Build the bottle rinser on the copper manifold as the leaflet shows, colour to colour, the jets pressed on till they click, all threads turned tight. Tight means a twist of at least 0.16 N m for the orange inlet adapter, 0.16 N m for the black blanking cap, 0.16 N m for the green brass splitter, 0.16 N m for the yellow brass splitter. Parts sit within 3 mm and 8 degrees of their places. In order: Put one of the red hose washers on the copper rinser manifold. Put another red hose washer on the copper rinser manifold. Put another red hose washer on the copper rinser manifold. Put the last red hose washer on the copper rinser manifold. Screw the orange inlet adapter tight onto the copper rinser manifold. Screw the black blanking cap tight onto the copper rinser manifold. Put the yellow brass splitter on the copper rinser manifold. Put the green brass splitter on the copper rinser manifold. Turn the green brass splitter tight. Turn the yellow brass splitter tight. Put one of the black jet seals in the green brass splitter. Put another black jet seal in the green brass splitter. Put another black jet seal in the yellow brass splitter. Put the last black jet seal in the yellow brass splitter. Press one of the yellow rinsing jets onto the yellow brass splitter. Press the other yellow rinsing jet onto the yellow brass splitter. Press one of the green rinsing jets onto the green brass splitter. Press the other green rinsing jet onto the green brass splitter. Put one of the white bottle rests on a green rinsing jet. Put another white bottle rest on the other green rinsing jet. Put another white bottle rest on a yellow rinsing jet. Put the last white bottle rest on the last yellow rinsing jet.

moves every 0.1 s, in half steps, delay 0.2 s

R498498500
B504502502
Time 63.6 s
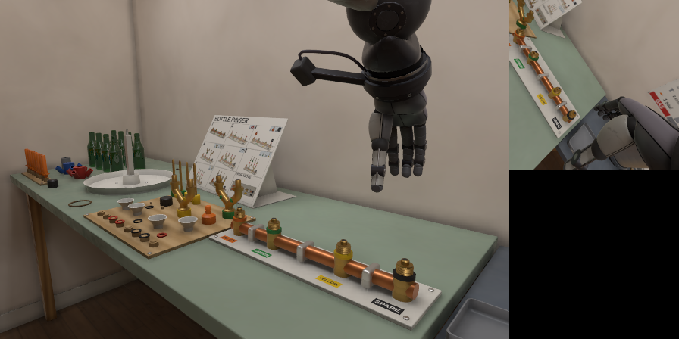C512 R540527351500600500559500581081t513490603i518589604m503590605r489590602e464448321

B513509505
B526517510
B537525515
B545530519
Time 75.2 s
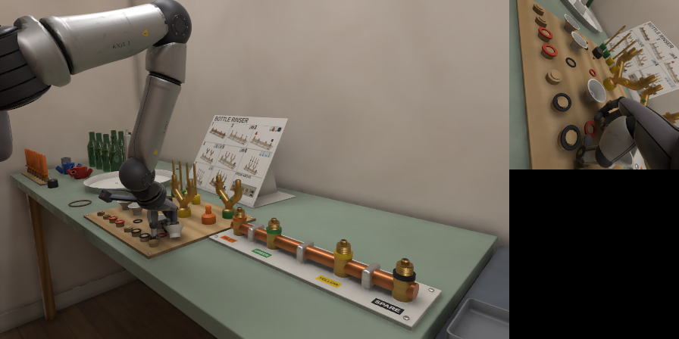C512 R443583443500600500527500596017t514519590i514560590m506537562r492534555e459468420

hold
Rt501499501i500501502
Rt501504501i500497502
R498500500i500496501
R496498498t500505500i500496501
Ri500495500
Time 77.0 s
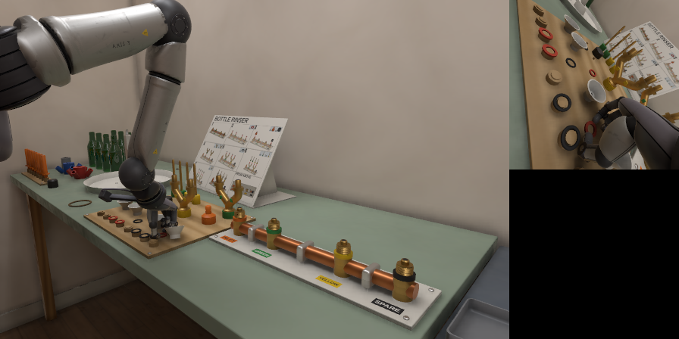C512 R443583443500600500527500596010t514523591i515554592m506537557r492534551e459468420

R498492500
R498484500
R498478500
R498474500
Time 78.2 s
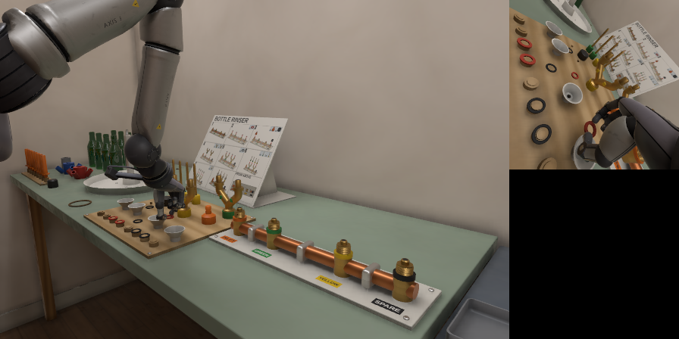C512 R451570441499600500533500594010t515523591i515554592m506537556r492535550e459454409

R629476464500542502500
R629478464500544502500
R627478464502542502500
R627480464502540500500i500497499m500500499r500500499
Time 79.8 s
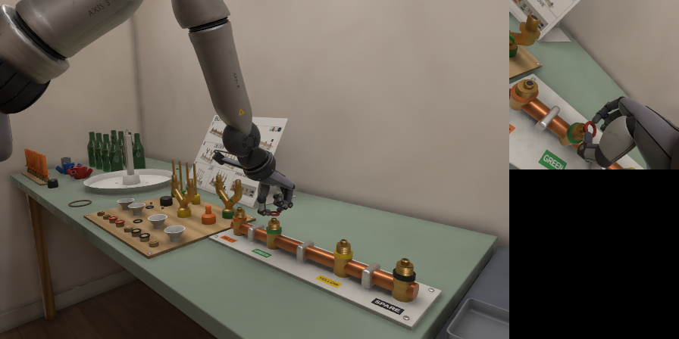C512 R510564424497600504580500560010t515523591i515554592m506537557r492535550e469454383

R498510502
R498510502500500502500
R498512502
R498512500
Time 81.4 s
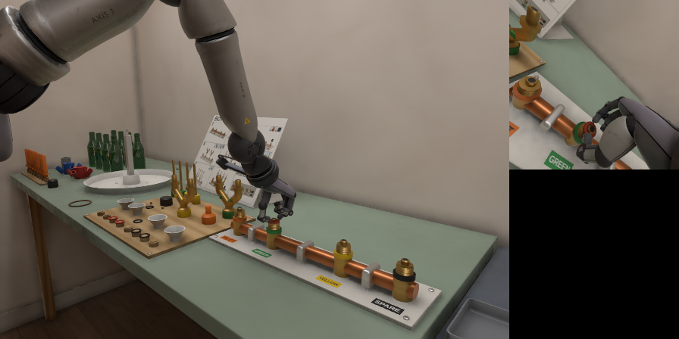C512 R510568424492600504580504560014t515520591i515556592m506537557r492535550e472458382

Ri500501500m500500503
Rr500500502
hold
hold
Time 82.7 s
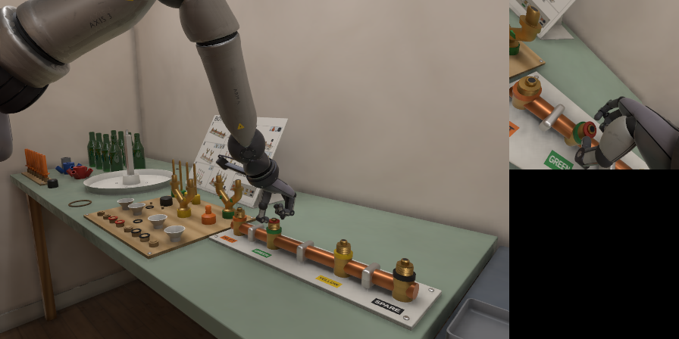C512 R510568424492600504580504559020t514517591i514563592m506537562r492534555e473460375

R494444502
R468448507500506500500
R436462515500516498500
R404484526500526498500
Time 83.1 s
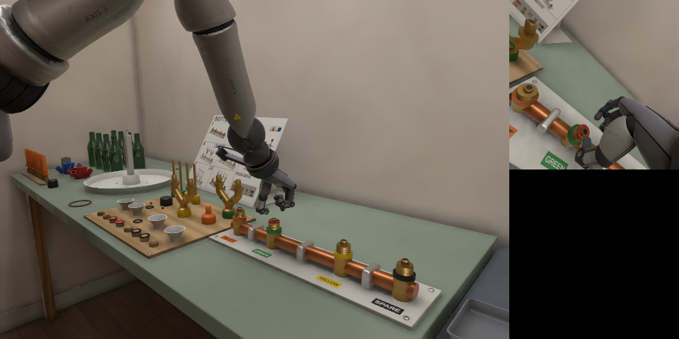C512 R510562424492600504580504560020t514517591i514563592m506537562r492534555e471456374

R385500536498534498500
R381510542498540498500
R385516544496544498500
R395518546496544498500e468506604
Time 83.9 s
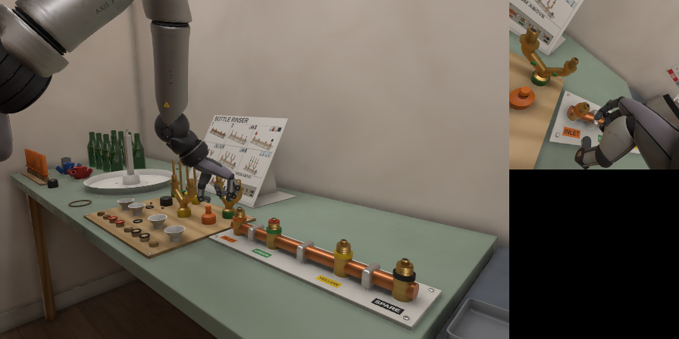C512 R476561437497600505597502522020t514517591i514563592m506537562r492534555e459448400

R413520561498546500500
R415520565496546500500
R417522571496544500500
R415524577496544500500
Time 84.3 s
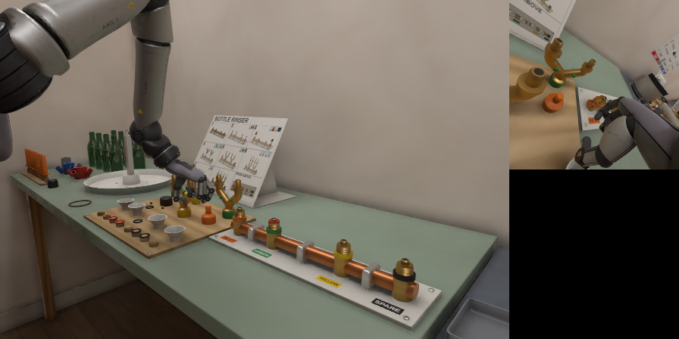C512 R461564447499600504600501494020t514517591i514563592m506537562r492534555e450453418

R415528585498544500500
R419532589498540502500
R425534589498536502500
R443534571498526502500
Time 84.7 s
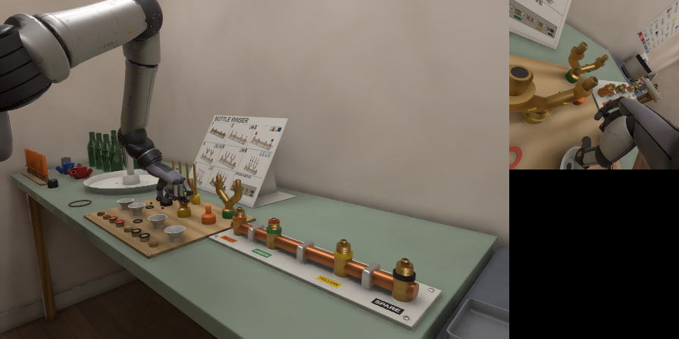C512 R446569461501600502594500467020t514517591i514563592m506537562r492534555e442463430

R463532549500518500500
R484522526
R494510510
hold
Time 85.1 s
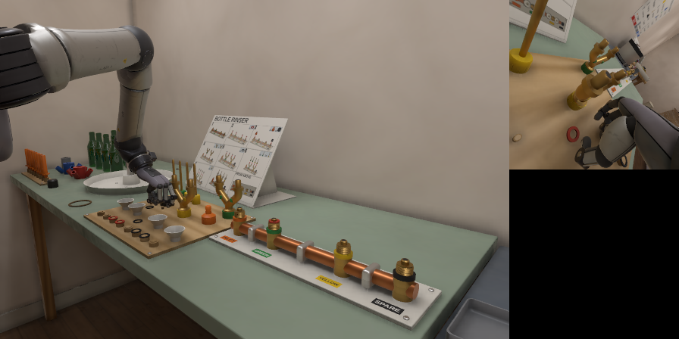C512 R435575474500600500587500450020t514517591i514563592m506537562r492534555e435477439

hold
hold
hold
hold
R502498498
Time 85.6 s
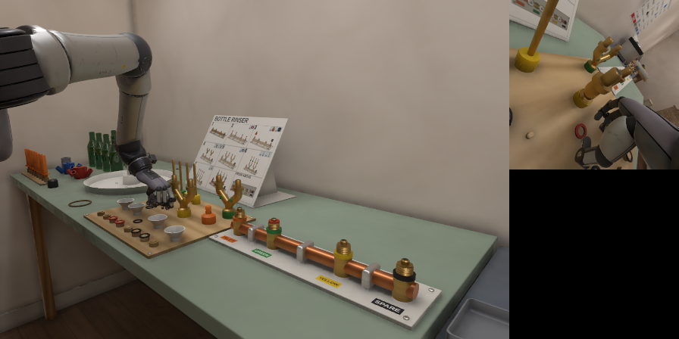C512 R435577475500600500586500449020t514517591i514563592m506537562r492534555e434479440

hold
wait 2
R498512498
R498524498
R498532498
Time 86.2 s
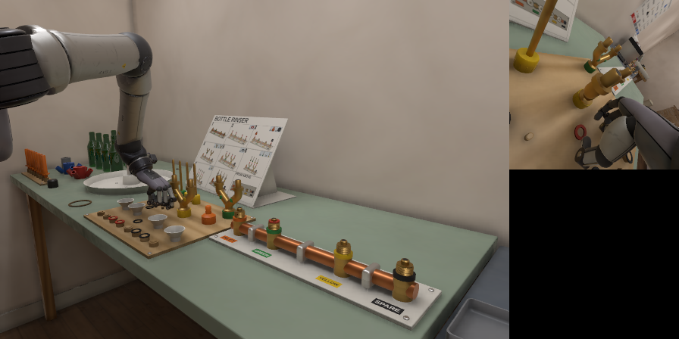C512 R435577475500600500586500449020t514517591i514563592m506537562r492534555e434479439

R498530500
R498522500
R498516500500500500500
hold
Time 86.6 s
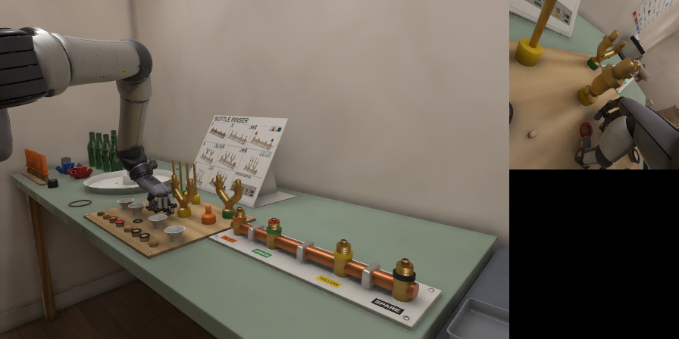C512 R435582475500600500586500449020t514517591i514563592m506537562r492534555e433483440

hold
hold
R498502500t501505500i501495500
R498498498
hold
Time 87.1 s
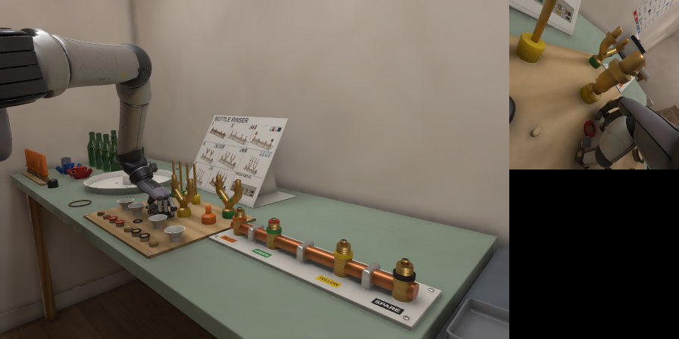C512 R435583475500600500586500449020t514517591i514562591m506537562r492534555e433484441

Ri500495501
Rt500501500i500495501
Rt500502499i500495500
Rt500503500i501495500
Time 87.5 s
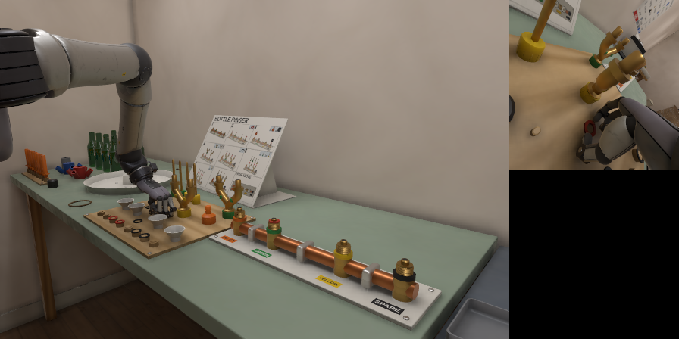C512 R435583475500600500586500449013t515521591i515557591m506537562r492534555e433484440

Rt499500499i500499499
Rt500502499i501497498m500500499r500500499
Rm500500497r500500497
Rt501504499i501496499
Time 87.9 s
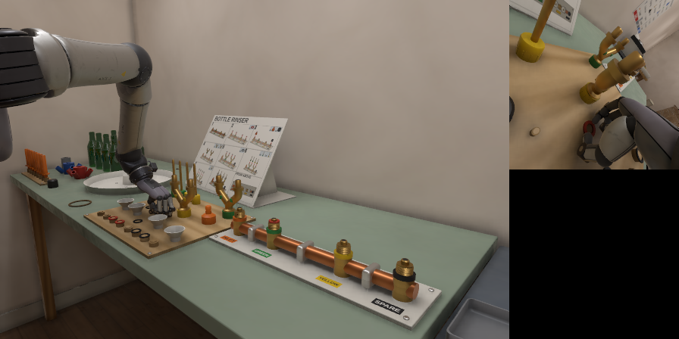C512 R435583475500600500586500449010t514522591i515553592m506537562r492534555e433484440

R500498500i500496499m500500497
Rm500500497r500500498
hold
R500492500
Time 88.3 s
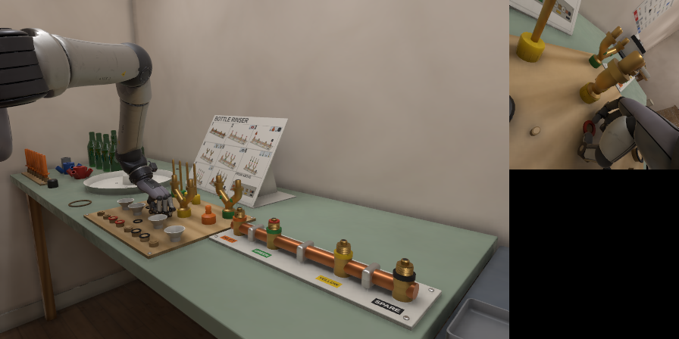C512 R435583475500600500586500449010t514523591i515553592m506537559r492534552e433484440

R498484500m500500499r500501498
R498478500
R498474500
R498466498
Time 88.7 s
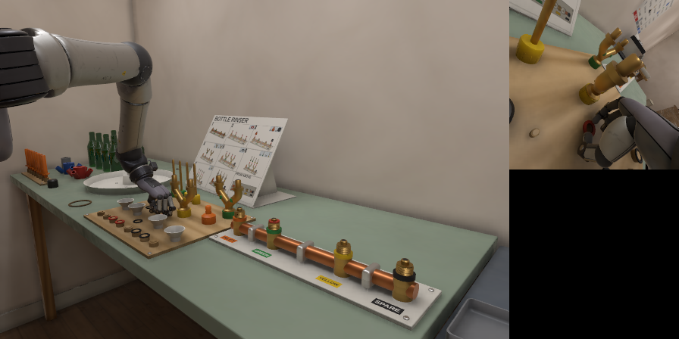C512 R435582475500600500586500449010t515523591i515553592m506537557r492534551e433483440

R500458494
R510452480500492500500
R523452460500484500500
R541458439500472498500
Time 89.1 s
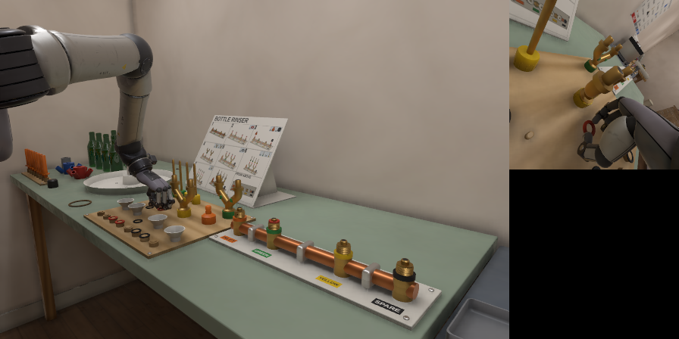C512 R435576475500600500586500449010t515523591i515553592m506537556r492535549e434479439

R555466425502464498500
R561474423502458498500
R563478431502458500500e535438449
R563480439500458500500e529446450
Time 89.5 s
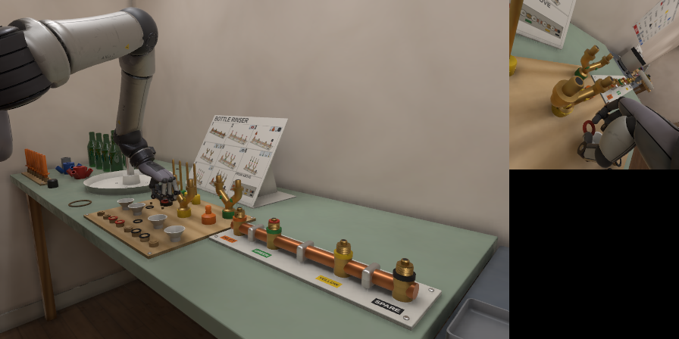C512 R441569466501600501593500462010t515523591i515553592m506537556r492535549e440467433

R565482447500458500500
R567484453500456500500
R571486457502456500500
R573486461502456500500
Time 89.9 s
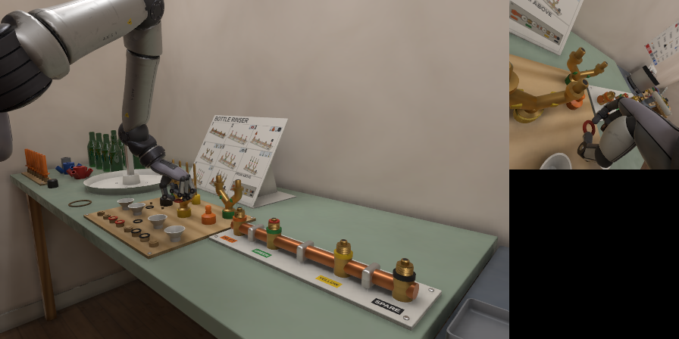C512 R453565454500600502599500488010t515523591i515553592m506537556r492535549e446456424

R577486465502458500500
R580488471502458498500
R586488475502458498500
R594492479502458500500
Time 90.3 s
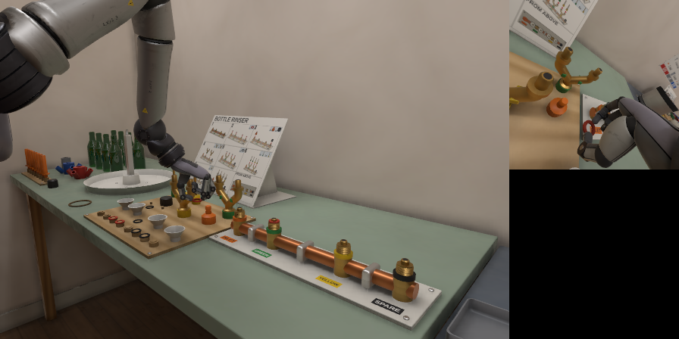C512 R466563447499600503599500516010t515523591i515553592m506537556r492535549e453451413

R598496486502460500500
R580508491500470500500
R556516497500480498500
R528514500
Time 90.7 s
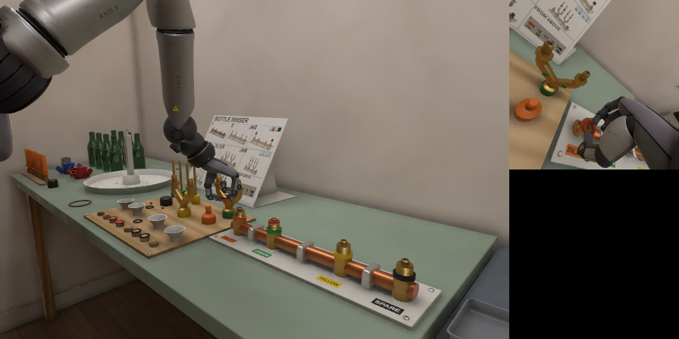C512 R483562444498600504591500541010t515523591i515553592m506537556r492535549e461450400

hold
hold
hold
hold
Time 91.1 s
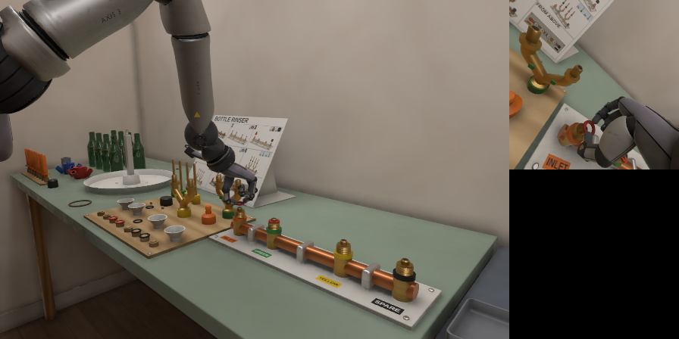C512 R491564443498600504587500549010t515523591i515553592m506537556r492535549e465453397

hold
R496498502
hold
R496498502
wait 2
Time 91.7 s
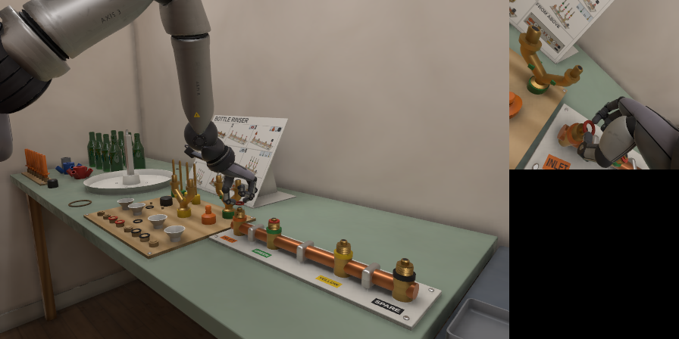C512 R491564443498600504587500548010t515523591i515553592m506537556r492535549e465453397

hold
R498502500500498498500
R498506500498498496500
R498512498498500496500
R500516500
R500516500500500498500
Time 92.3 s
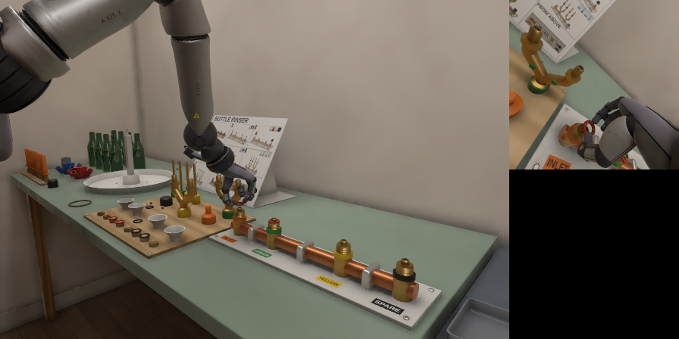C512 R490565443499600504587499549010t515523591i515553592m506537556r492535549e465454398

R498514500
hold
hold
hold
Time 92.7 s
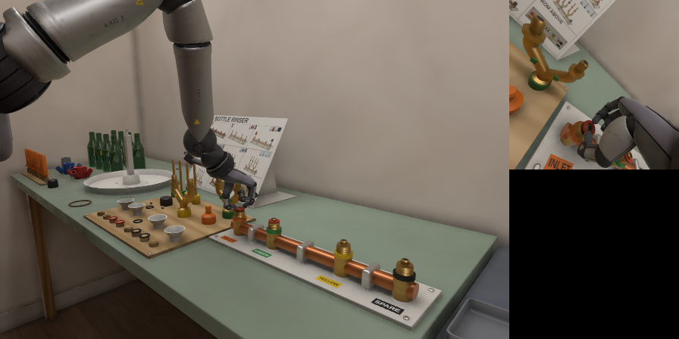C512 R491568443500600503587498549010t515523591i515553592m506537556r492535549e466457399

Rt500502499i501497499
Rt500501500i500499500
Rt500499500i500501500
Rt500497500i500502500
Rt500496500i500504500
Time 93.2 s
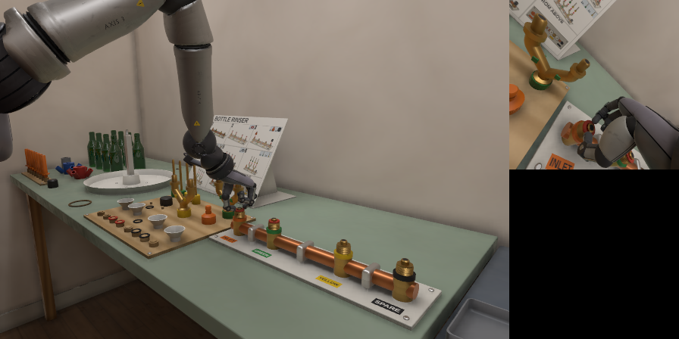C512 R491568443500600504587498549010t515523591i515554592m506537556r492535549e466457399

Rt499494500i499508500m500500503r500499502
Rm500500504r500499504
Ri499505499m500500505r500499505
hold
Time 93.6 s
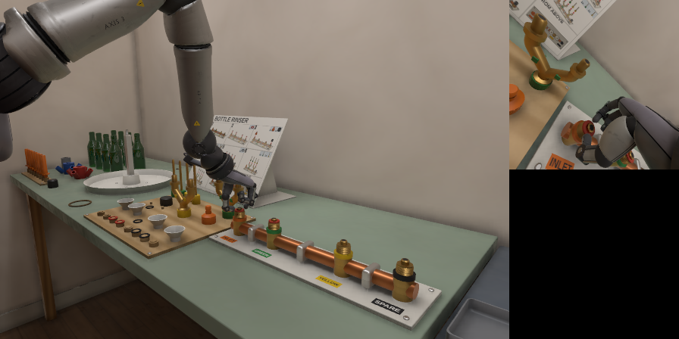C512 R490568443500600504587498549016t515519591i514558592m506537557r492535550e466457399

Rr500500502
Rt500501500m500500501r500500501
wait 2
R498488500
R498474500
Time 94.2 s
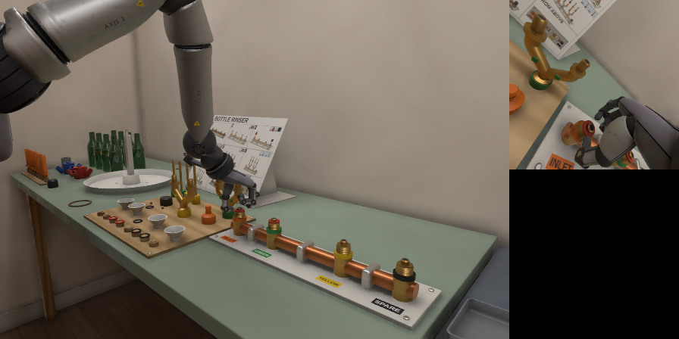C512 R491568443500600504587498549020t514517591i514563591m506536562r492534555e466457399

R498454500
R498444500
R500456500e480466488
R498478500
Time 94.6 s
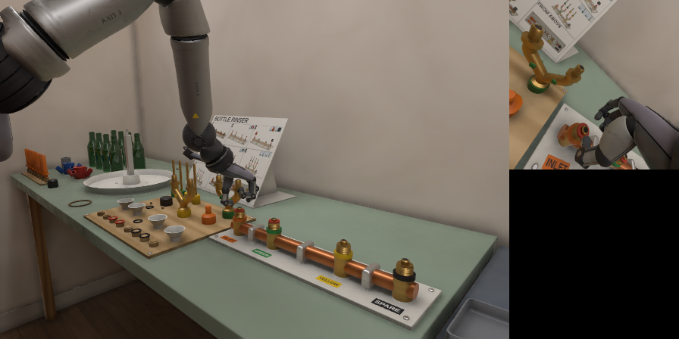C512 R491563443500600504587498549020t514517591i514563591m506536562r492534555e465454398

hold
hold
hold
hold
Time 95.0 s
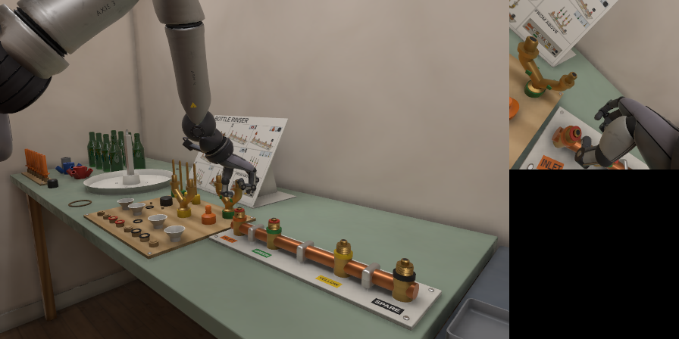C512 R491559443500600504587498549020t514517591i514563591m506536562r492534555e462449397

Rt500498503i500503505m499500504
Rt500491510i501511512m499504519
Rt501481513i503520513m499524537
Rt500476509i504521507m499544537
Rt499481503i505511502m499545523
Rt498490499i504505500m502532507
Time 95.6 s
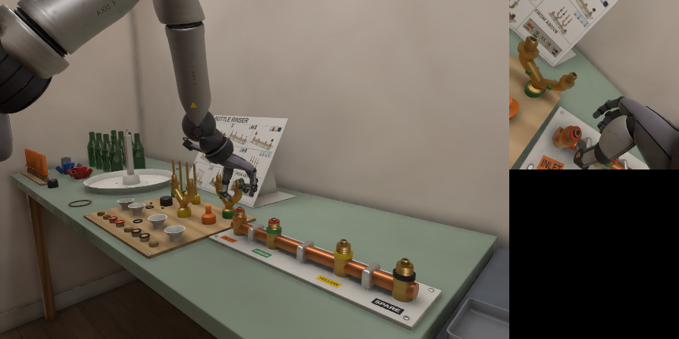C512 R491559443500600504587498549037t514508601i514575603m504540582r492534555e462449397

Ri503503499m502516500
hold
R496498500t500504501i500495501m500495500
R482492504500498500500t500511501i500485501m500488500
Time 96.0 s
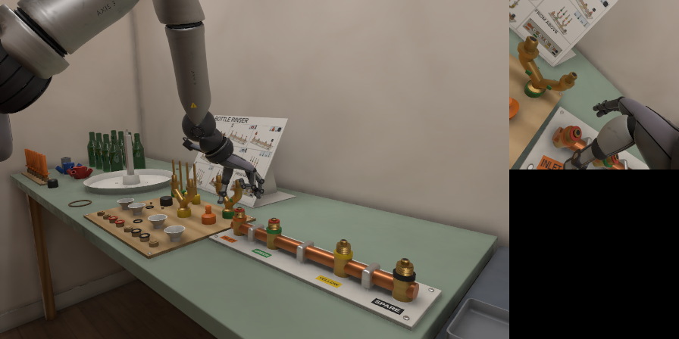C512 R491559443500600504587498549081t513490603i519588605m505587605r492534555e462449397

R462484509500494500500t500513501i500485501m500488500
R432474519500488500500t500513500i500488500m500488500
R406468527500482498500t500511500i500489500m500488500
R386466530500474498500t500512500i500489500m500488500
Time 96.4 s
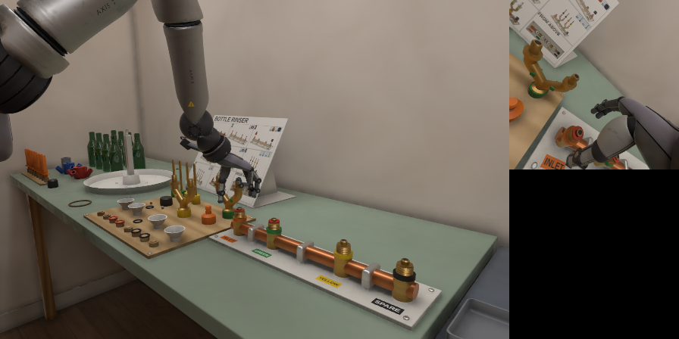C512 R488558444500600504586498550066t513499605i520576605m505578605r492534555e461448397

R377466532498470498500t500504500i500499500m500499500
R373470534498464500500t500509499i500497499m500497499r500500499e456470517
R373474534498462500500t500503500i500498500m500496500r500500501
R371478534500460500500t500504500m500495500
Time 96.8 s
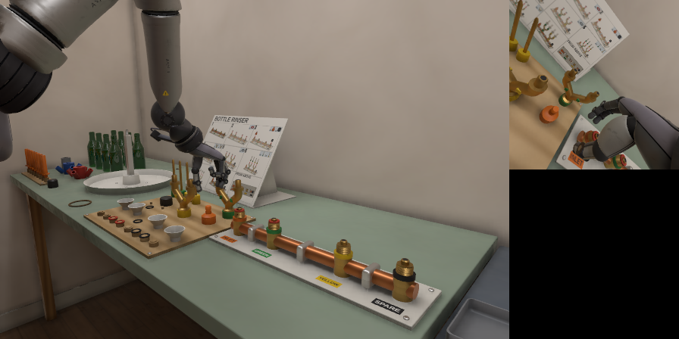C512 R470552449501600503579497562041t513512605i520565605m505566605r492534555e453442400

R371482534500458500500t500503500i500498500m500499500r500500501
R369490536500458500500t500511498i500494499m500496499r500500498
R369498536500458500500t500503500i500498500m500498500r500500499
R371510534500458500500t500498500i500501500m500500501r500501500
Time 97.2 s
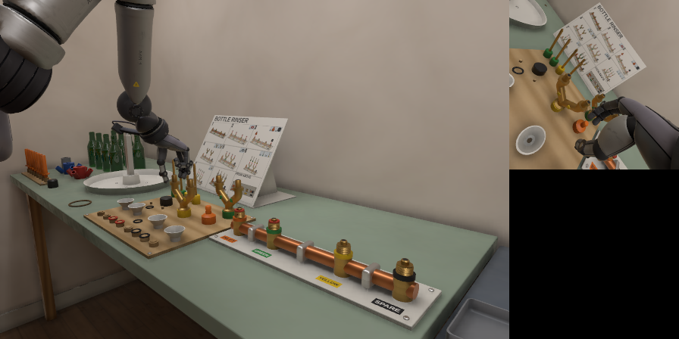C512 R447548455501600503561497579035t513516604i520563605m505563605r492533556e445438405

R373520534500460500500m500501501r500500501
R379538534500462500500
R385556532500464500500e469556578
R406576525500468500500
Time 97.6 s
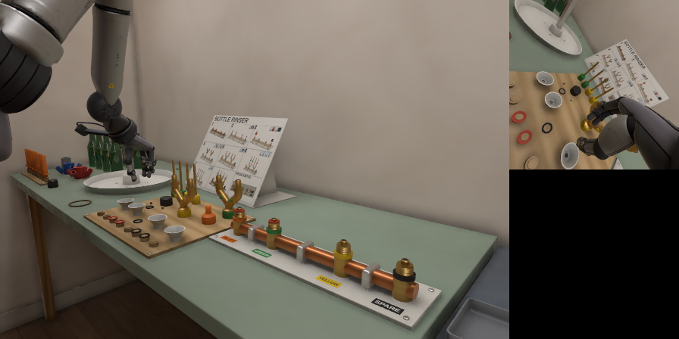C512 R424550462501600503539497592032t513518604i520562605m505562605r492534555e436439414

R430588519500474500500
R458582511502482500500
R478564504502488502500
R492538500
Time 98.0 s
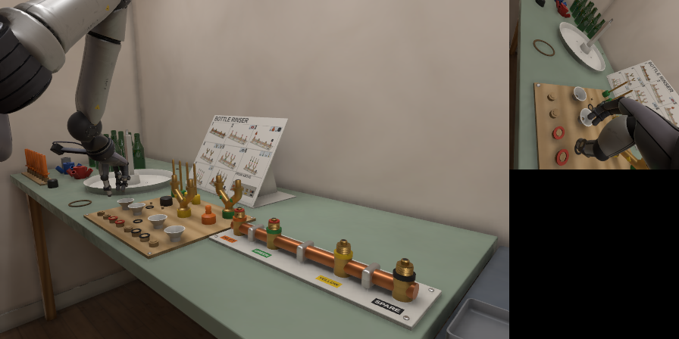C512 R407562467501600502520497598033t513517604i520563605m505562605r492534555e430451428

hold
hold
hold
hold
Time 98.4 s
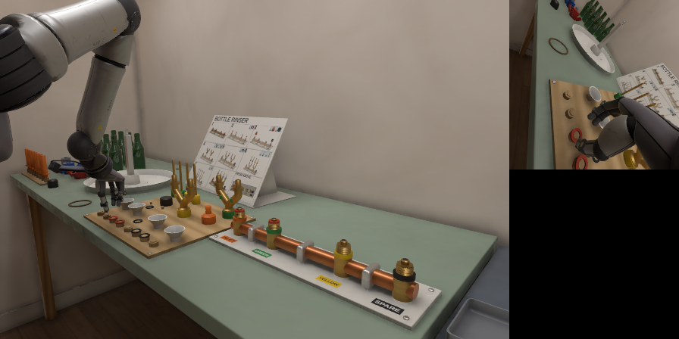C512 R404571467500600503514497599033t513517604i520563605m505562605r492534555e431460434

hold
R502498500
R502498498
hold
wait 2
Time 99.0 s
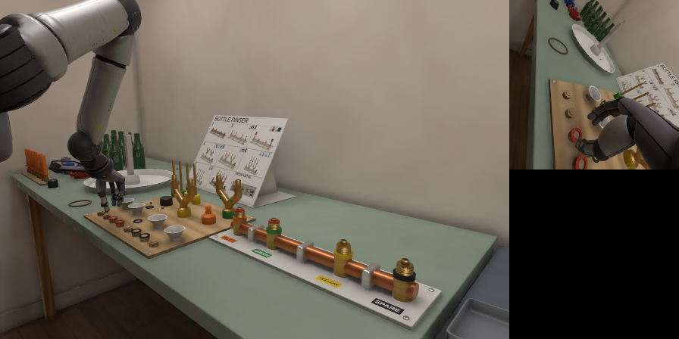C512 R404571467500600503514497599033t513517604i520563605m505562605r492534555e431460434

R498514500
R498526500
R498534500
R500532500
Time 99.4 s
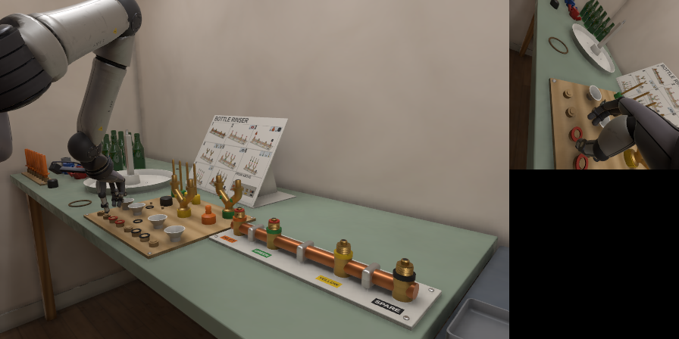C512 R404572467500600503515497599033t513517604i520563605m505562605r492534555e431460434

R500526498
R500518500
hold
R498504500
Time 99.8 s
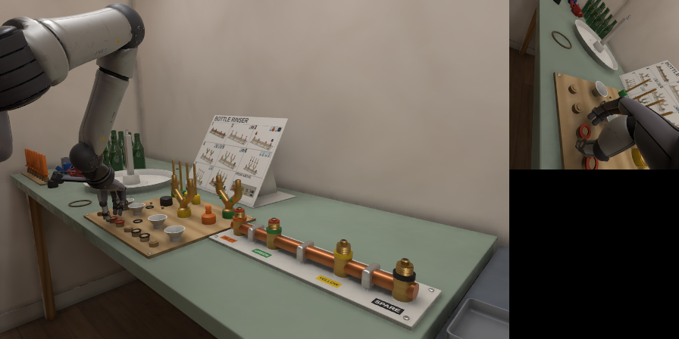C512 R404577467500600503515497599033t513517604i520563605m505562605r492534555e432466436

hold
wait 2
Rt500504500i500496500m500495499
hold
Rt500504500i500496500m500495500
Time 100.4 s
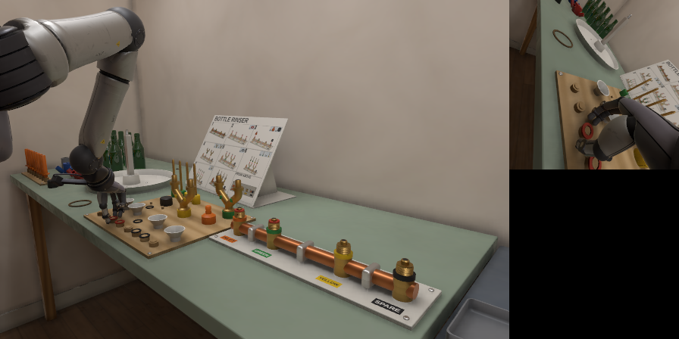C512 R404578467500600503515497599033t513517604i520563605m505562605r492534555e432467437

Rt500503500i500496500m500496500
Rt500503500i500496500m500496500
Rt500503500i500496500m500495500
Rt500503500i500496500m500496500
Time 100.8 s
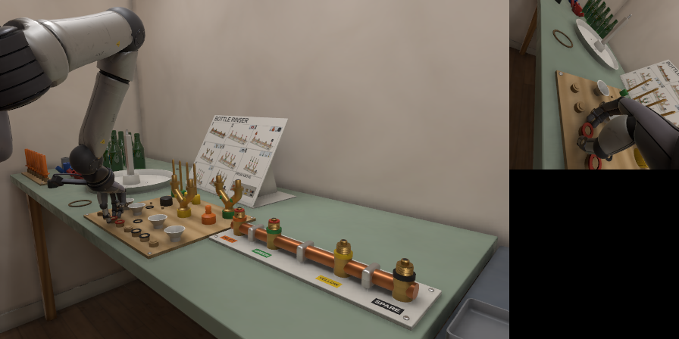C512 R404578467500600503514497599024t513521604i520558605m505557605r492534555e432467437

Rt500499500i500496500m500501500
Ri500496500
Rt500503500i499500500m500498500
Rt500509498i500499499m500495499r500500499
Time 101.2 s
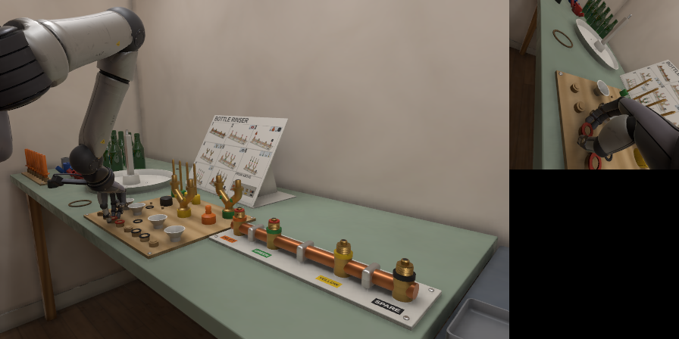C512 R404578467500600503515497599019t513522604i520554605m505554605r492534555e432467437

Rr500500497
Rt500506499m500497499
Rt500506499i499497500m500496499
Rt500507498i499496499m500495498r500500498
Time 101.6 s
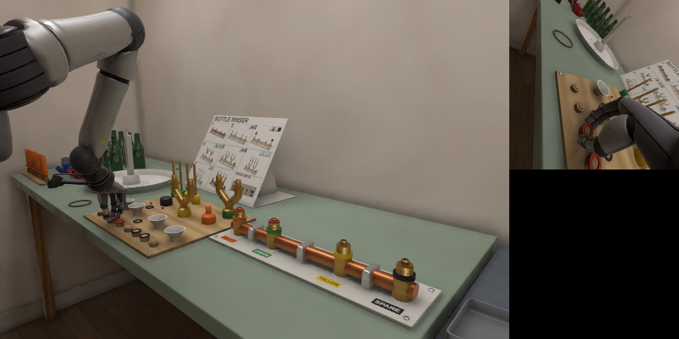C512 R404578467500600503515497599018t513523604i520554605m505553605r492534554e432467437

Rt501507498r500500498
Rt501509498i499496499m500494498r500500498
Rr500500498
R500492500r500500498
